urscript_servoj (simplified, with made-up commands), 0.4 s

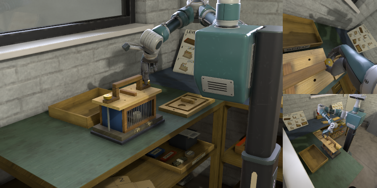R joints 109 42 -115 128 69 -100 137, 453 -156 1038, 0 0 -100, 60 -80 0, 23, tips 16 29 123, 24 66 124, 5 68 124, -10 40 63, -21 39 57. Torso joints 749. Base. Camera -316 1100 1486, 50 -80 -33, -85 -53 -1
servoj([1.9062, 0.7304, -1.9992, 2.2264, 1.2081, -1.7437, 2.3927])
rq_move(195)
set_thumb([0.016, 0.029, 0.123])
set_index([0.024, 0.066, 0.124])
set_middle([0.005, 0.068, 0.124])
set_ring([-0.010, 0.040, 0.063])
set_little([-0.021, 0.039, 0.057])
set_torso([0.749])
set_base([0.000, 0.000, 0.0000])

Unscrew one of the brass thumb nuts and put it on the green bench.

servoj([1.9310, 0.8555, -2.0279, 2.3244, 1.0307, -1.5745, 2.0534])
rq_move(236)
set_thumb([0.019, 0.062, 0.109])
set_index([0.021, 0.050, 0.120])
set_middle([0.005, 0.050, 0.117])
set_ring([-0.010, 0.040, 0.059])
set_little([-0.021, 0.040, 0.053])
set_base([0.000, 0.000, -0.0002])
